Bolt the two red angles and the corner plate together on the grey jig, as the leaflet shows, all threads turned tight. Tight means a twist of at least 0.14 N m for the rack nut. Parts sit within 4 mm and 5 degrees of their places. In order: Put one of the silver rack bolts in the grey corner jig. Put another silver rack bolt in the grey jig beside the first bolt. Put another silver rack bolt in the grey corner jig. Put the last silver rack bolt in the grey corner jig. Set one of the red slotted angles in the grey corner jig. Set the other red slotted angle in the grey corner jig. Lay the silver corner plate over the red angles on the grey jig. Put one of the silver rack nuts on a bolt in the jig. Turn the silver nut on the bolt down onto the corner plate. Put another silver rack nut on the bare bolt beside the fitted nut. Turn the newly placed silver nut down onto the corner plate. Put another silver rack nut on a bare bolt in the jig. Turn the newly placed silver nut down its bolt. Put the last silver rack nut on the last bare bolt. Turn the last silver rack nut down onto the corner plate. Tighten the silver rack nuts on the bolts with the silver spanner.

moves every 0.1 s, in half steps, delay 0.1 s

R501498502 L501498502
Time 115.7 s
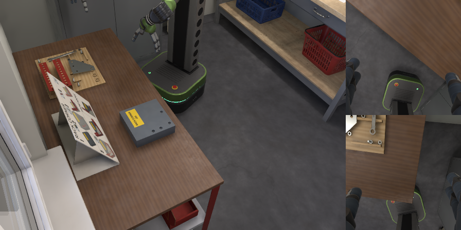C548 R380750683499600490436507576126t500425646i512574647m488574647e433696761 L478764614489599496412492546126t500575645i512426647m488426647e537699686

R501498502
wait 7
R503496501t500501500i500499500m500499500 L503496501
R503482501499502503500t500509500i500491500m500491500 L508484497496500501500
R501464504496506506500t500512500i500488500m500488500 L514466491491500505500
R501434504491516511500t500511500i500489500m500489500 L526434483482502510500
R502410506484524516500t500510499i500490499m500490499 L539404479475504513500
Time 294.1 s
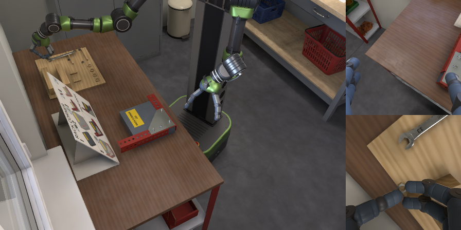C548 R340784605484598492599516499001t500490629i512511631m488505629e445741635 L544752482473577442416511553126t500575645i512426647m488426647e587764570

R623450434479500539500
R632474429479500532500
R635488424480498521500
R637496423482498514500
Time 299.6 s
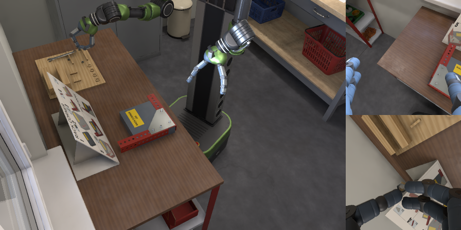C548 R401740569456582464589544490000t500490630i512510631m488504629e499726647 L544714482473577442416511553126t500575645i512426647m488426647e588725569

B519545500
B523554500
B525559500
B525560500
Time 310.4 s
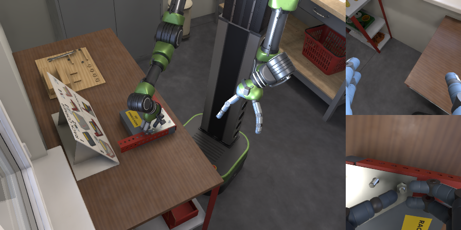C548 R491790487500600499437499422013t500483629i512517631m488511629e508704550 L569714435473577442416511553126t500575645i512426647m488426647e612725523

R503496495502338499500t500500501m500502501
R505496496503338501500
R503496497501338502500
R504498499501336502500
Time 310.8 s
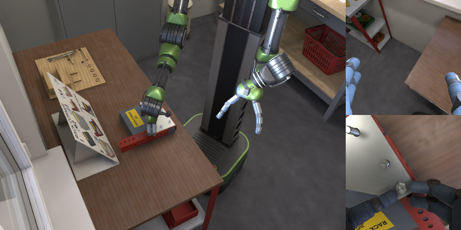C548 R491790485501600499505499400015t500483629i512516630m488515630e514703547 L569714435473577442416511553126t500575645i512426647m488426647e612725523

R504498501501336502500
R507498502501336504500
R508496504501344504500t500505499i500496500m500496500
R506496504501386504500i500495500
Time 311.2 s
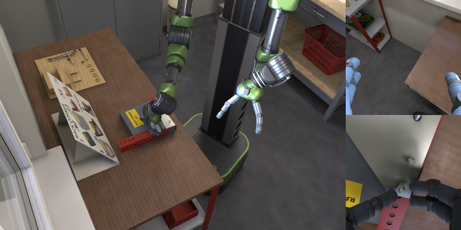C548 R492790484502600499578498437015t500483630i512516630m488515630e521712558 L569714435473577442416511553126t500575645i512426647m488426647e612725523

Rt500505500m500495500
Rt500505500i500495500m500495500
R501500502498492501500t500504500i500495500m500495500
R501500502498500501500t500499500i500500499m500495500
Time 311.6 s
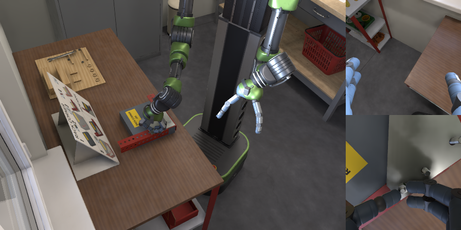C548 R492789485500600500600500492005t500489629i512512631m488510630e523717567 L569714435473577442416511553126t500575645i512426647m488426647e612725523

R499502503500510500500i500500499m500495500
R497502503500550500500t500503498i500496498m500499499
R495500504499596498500t500507497i500494498m500499498
R494500506500632500500t500505498i500495498
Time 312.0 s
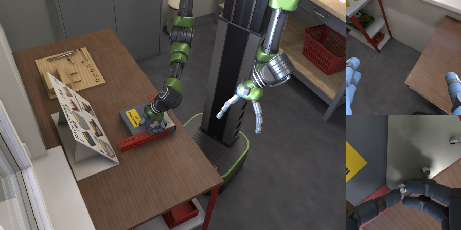C548 R492789484500600500599500487002t500489629i512512631m488505630e523717566 L569714435473577442416511553126t500575645i512426647m488426647e612725523

R492500509500650500500t500505498i500495498
R493500511502658499500t500506497i500494497m500499499
R496500512502660499500
R498500513504662499500t500507496i500493497m500498499
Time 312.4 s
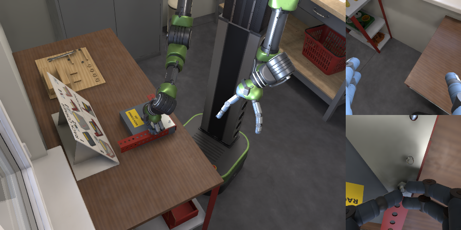C548 R491789485501600499574499433000t500491629i512511631m488505629e519709554 L569714435473577442416511553126t500575645i512426647m488426647e612725523

R498500513504662499500
R500500513504662499500
R502500512502662499500
R506500511501662497500
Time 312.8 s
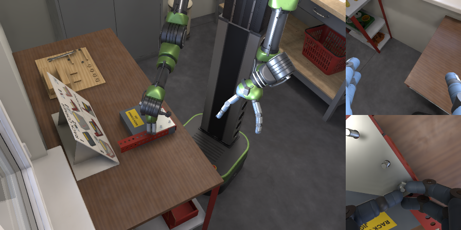C548 R491789486500600499500499400000t500491628i512511631m488503628e512702547 L569714435473577442416511553126t500575645i512426647m488426647e612725523

R506500511501656497500t500506497i500494497
R507500508501618496500t500502499i500498499
R504500505501572496500t500499500i500501500m500501500
R503500503t500497500i500502500m500503500
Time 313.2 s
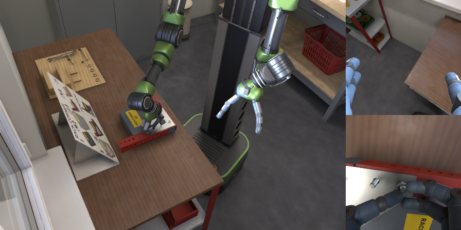C548 R491789487499600500422499437000t500491628i512512631m488503628e508706553 L569714435473577442416511553126t500575645i512426647m488426647e612725523

Rt500496500i500504500m500504500
Rt500495500i500505500m500505500
Rt500495501i500503500m500509502
Ri500501500
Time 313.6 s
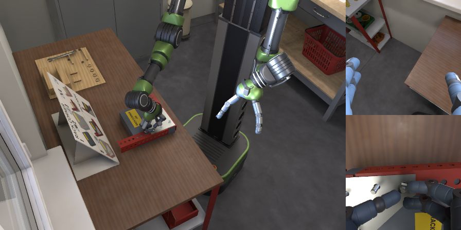C548 R492790487501600500414501449006t500487628i512515631m488507628e508707555 L569714435473577442416511553126t500575645i512426647m488426647e612725523

Rm500506502
R501498502500494500500
R498498501500454500500m500502501
R497498499499408503500
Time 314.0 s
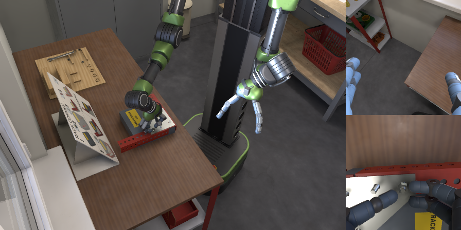C548 R492790487501600500414501449014t500484629i512516631m488514630e508707555 L569714435473577442416511553126t500575645i512426647m488426647e612725523

R497498497498370501500
R499498496500350500500
R499498496502344499500
R501496496503340501500
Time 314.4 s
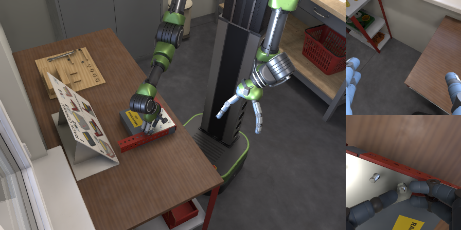C548 R491790487500600499444499417014t500484629i512516631m488515630e509703548 L569714435473577442416511553126t500575645i512426647m488426647e612725523

R503498497503340501500
R503496497501338502500
R506498498501338502500
R506496500501338502500
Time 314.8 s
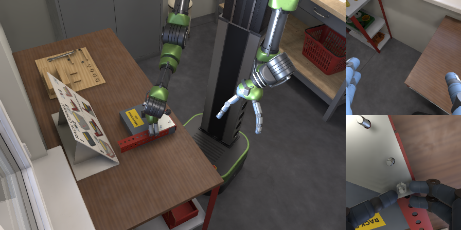C548 R491790485501600499523499403014t500484629i512516631m488515630e516705548 L569714435473577442416511553126t500575645i512426647m488426647e612725523

R507498502501338504500
R505496503501348504500t500504501i500496500m500496501
R503496503501386504500i500495500
R501496504t500505500i500495500m500495500
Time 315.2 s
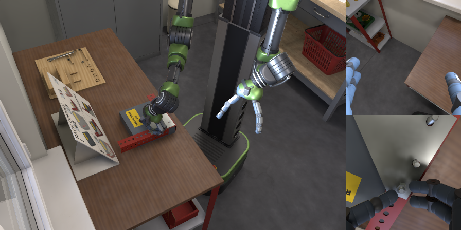C548 R492790484501600499588498452014t500484629i512516631m488515630e522714561 L569714435473577442416511553126t500575645i512426647m488426647e612725523

R501498504499472503500t500506500i500495500m500494500
R501500504498494501500t500506500i500498500m500494500
Rt500500499i500500499m500495500
R499502504500512500500t500502498i500497498m500499499
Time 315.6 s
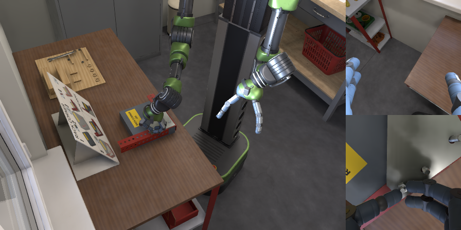C548 R492789484500600500599500489002t500490630i512512632m488508631e523717566 L569714435473577442416511553126t500575645i512426647m488426647e612725523

R497502505499550498500t500505497i500494497m500499498
R495500504499594498500t500508495i500492496m500497496
R494500506499630498500
R494500508502648499500m500497498
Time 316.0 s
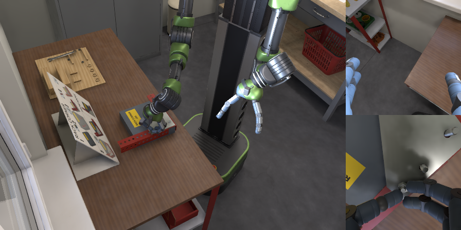C548 R492789484501600499596499471001t500491629i512512631m488505629e523715563 L569714435473577442416511553126t500575645i512426647m488426647e612725523

R495500510502656499500
R497500509504658501500m500499500
R497500511504658499500
R500500513504658499500
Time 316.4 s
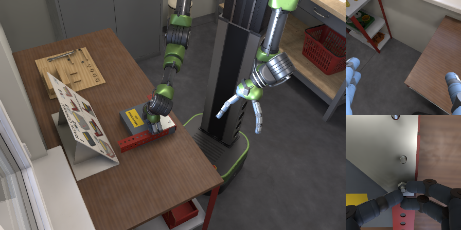C548 R491790485501600498548498412000t500491628i512512631m488503627e517707551 L569714435473577442416511553126t500575645i512426647m488426647e612725523

R502500512502660499500
R502500512502660499500
R504500511501660497500
R506500511501652497500t500505497i500494497
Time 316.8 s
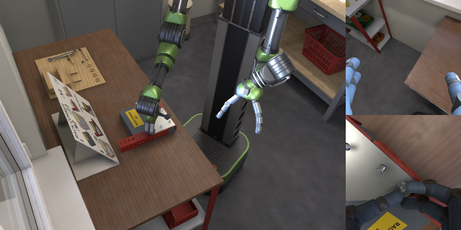C548 R491790486499600499478499402000t500491628i512512631m488503627e511702547 L569714435473577442416511553126t500575645i512426647m488426647e612725523

R504500507501616496500t500502499i500498499
R504500505501572496500t500499500i500501500m500501500
Rt500498500i500502500m500502500
R501500502499504498500t500496500i500504500m500504500
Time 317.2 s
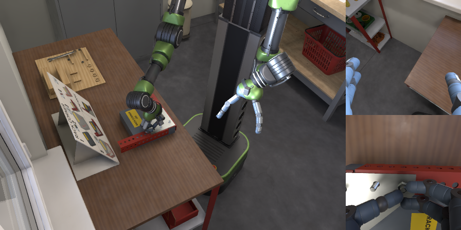C548 R491790487500600500417500445000t500491628i512512630m488503627e508707554 L569714435473577442416511553126t500575645i512426647m488426647e612725523

R500498500500456500500t500495500i500505500m500505500
R497498499500408500500t500493501i500503500m500509502
R497498497500370500500t500496501i500501500m500509502
R499498496500350500500m500507502
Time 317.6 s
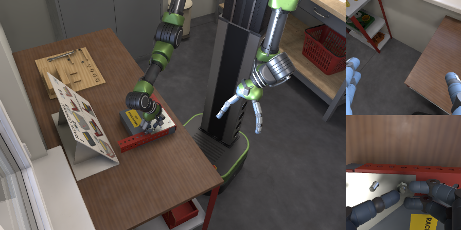C548 R491790487500600500424500435009t500486628i512516631m488508628e508706552 L569714435473577442416511553126t500575645i512426647m488426647e612725523

R501496496500344500500i500499500m500504502
R503496495500340500500
R503496495501340502500
R503498497501340502500
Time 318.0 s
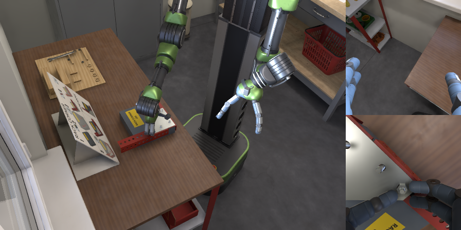C548 R491790486501600499492499400014t500484629i512516630m488515630e512702547 L569714435473577442416511553126t500575645i512426647m488426647e612725523

R504498499501340504500
R506498500501340504500
R507496502501340504500
R505496503501348504500t500504500i500496500m500496500
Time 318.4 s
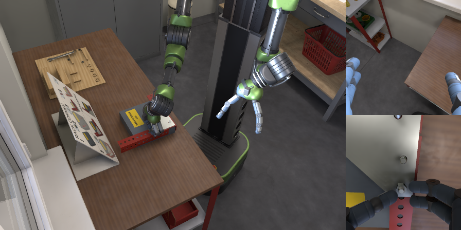C548 R491790484501600499569498427014t500484629i512516630m488515630e519709554 L569714435473577442416511553126t500575645i512426647m488426647e612725523

R504496505501386504500i500495500m500495500
Rt500504500i500495500m500495500
R501498504501472502500t500504500i500495500m500495500
R501500502500494500500t500504500i500499500m500495500
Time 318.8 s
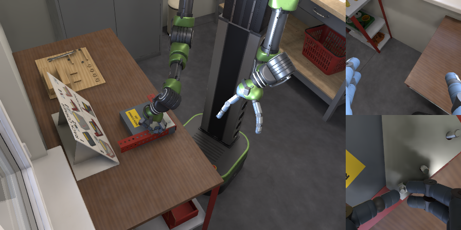C548 R492790484500600500599500485007t500487629i512512631m488511630e523717566 L569714435473577442416511553126t500575645i512426647m488426647e612725523

Rt500499500i500500499m500495500
R499500503500512500500t500500499i500498499m500500499
R497500503500548500500t500503498i500496498m500499499
R495500504500592500500t500506497i500494497m500498498
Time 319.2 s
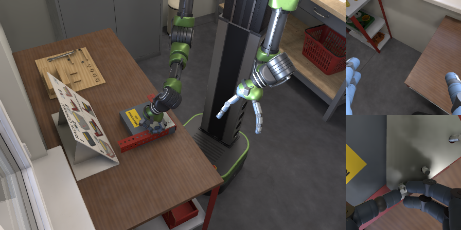C548 R492790484500600500599500488003t500489629i512512631m488506630e523717566 L569714435473577442416511553126t500575645i512426647m488426647e612725523

R494500506500630500500t500508496i500492496m500496497
R494500508500648500500t500505497i500493497m500497498
R495500510502656499500t500506497
R496500512502658499500m500499500
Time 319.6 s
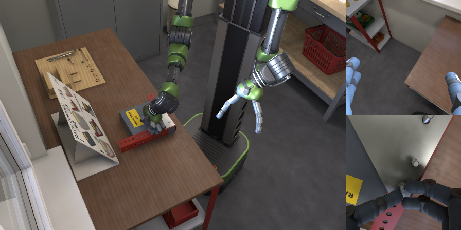C548 R491790485501600499579499438000t500490628i512511631m488504628e520711556 L569714435473577442416511553126t500575645i512426647m488426647e612725523

R496500512502658499500
R498500513502658499500i500492497
R500500513504658499500
R502500512503658497500
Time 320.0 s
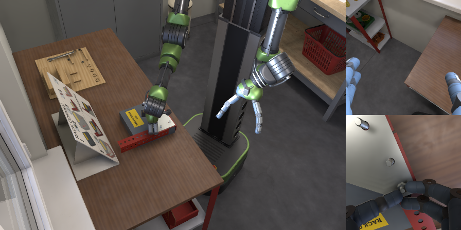C548 R491790486500600498509498400000t500490628i512511631m488503628e514703547 L569714435473577442416511553126t500575645i512426647m488426647e612725523

R504500511501660497500
R506500511501652497500t500505497i500494497
R505500509501616497500t500502499i500498499
R504500507t500499500i500501500m500501500
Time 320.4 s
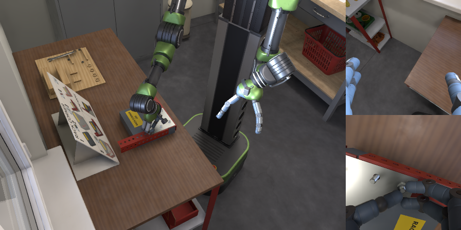C548 R491790487499600500433499426000t500490628i512511631m488503628e509704550 L569714435473577442416511553126t500575645i512426647m488426647e612725523

R503500503499534498500t500498500i500502500m500502500
Rt500496500i500504500m500504500
Rt500495500i500505500m500505500
Rt500495501m500509502
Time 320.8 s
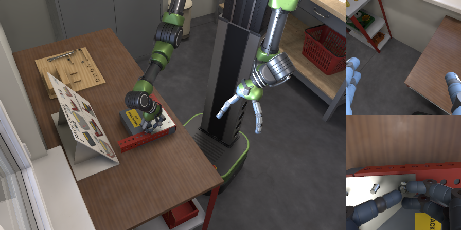C548 R492790487500600500414500449003t500488628i512513631m488505628e508707554 L569714435473577442416511553126t500575645i512426647m488426647e612725523

Ri500501500m500508502
Rm500507502
R499498503500492500500t500499501
R498498501500454500500m500502501
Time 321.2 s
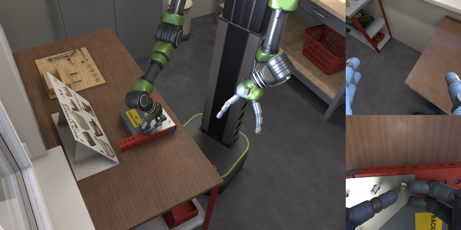C548 R492790487500600500413500450013t500484629i512516631m488513629e508708555 L569714435473577442416511553126t500575645i512426647m488426647e612725523

R497498499500408500500
R497498497500372500500
R499498496500352500500
R499498496502346499500
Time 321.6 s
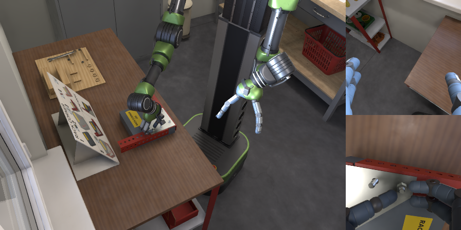C548 R491790487500600500429499430015t500483629i512516631m488515630e508704550 L569714435473577442416511553126t500575645i512426647m488426647e612725523

R503496497502342499500
R503496497502342499500
R504496499501342502500
R504498499501342502500
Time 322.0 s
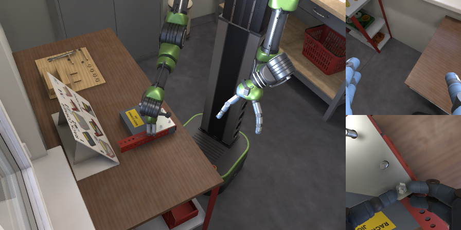C548 R491790485501600499511499401015t500483630i512516631m488515630e514703547 L569714435473577442416511553126t500575645i512426647m488426647e612725523

R506498498501340502500
R506498500501340502500
R507496502501348504500t500504500i500496500m500496500
R504496505501388504500t500505500i500495500
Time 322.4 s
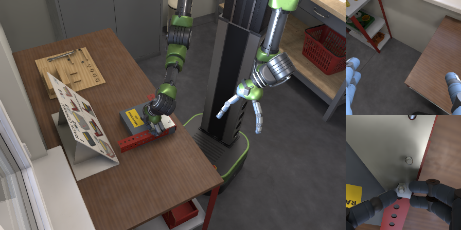C548 R492790484501600499574498433015t500483630i512516631m488515630e520711557 L569714435473577442416511553126t500575645i512426647m488426647e612725523

Rt500505500i500495500m500495500
R499498504501474502500t500505500i500495500m500495500
Rt500505500i500499500m500495500
R501500502500502500500t500499500i500500499m500495500
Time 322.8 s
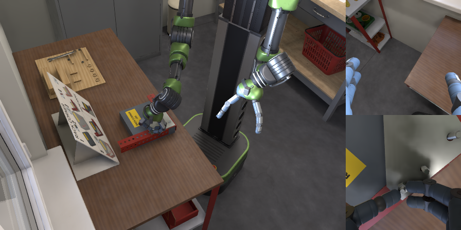C548 R492790484500600500599500484005t500489630i512512631m488510630e523716565 L569714435473577442416511553126t500575645i512426647m488426647e612725523

R499500503498512501500t500499500m500495500
R497502505500550500500t500503498i500496498m500499499
R496500506500592500500t500505498i500495498
R494500506500626500500
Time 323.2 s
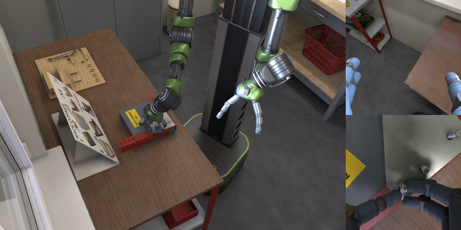C548 R492790484500600500598500482002t500489629i512512631m488505630e523716564 L569714435473577442416511553126t500575645i512426647m488426647e612725523

R494500508500644500500
R495500510502652499500t500504498m500500499
R496500512502656499500i500495498m500499499
R497500511502656499500
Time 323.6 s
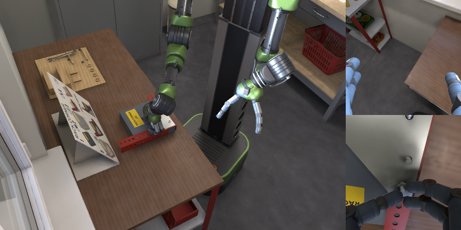C548 R491790485500600499563499422001t500491629i512512631m488506629e519709553 L569714435473577442416511553126t500575645i512426647m488426647e612725523

R500500513502658499500t500506497i500494497m500499499
R502500512502658499500
R504500511501658497500
R506500511501656497500t500507496i500493497m500498500
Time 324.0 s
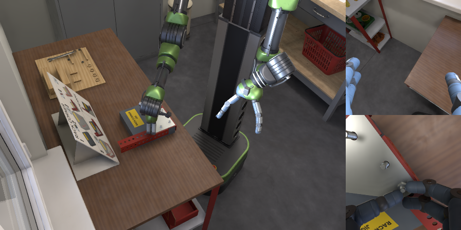C548 R491790486499600499487499401001t500491629i512512631m488505628e512702547 L569714435473577442416511553126t500575645i512426647m488426647e612725523

R506500511501650496500t500506497i500494498
R504500507501612496500t500502499i500498499m500499500
R504500505501570497500t500499500i500501500m500502500
Rt500497500i500502500m500504500
